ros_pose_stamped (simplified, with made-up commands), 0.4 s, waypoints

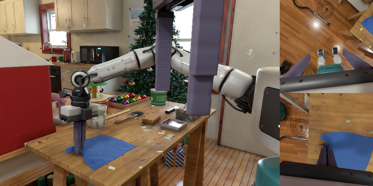R 561 -458 14, 6 4 -100, -73 -68 -7, 3. L 373 -3 318, 0 0 -100, 0 -100 0, 128. Camera 475 271 375, -18 -96 -20, -98 18 2
right_pose: {position: {x: 0.5605, y: -0.4576, z: 0.0144}, orientation: {x: -0.916, y: 0.401, z: -0.017, w: 0.031}}
right_gripper: {position: 0.0026}
left_pose: {position: {x: 0.3725, y: -0.0035, z: 0.3179}, orientation: {x: 1.000, y: 0.000, z: 0.000, w: 0.000}}
left_gripper: {position: 0.1280}

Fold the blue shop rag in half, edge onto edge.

right_pose: {position: {x: 0.5544, y: -0.4602, z: 0.0236}, orientation: {x: -0.902, y: 0.409, z: -0.058, w: 0.123}}
right_gripper: {position: 0.0033}
left_pose: {position: {x: 0.3725, y: -0.0036, z: 0.3180}, orientation: {x: 1.000, y: 0.000, z: 0.000, w: 0.000}}
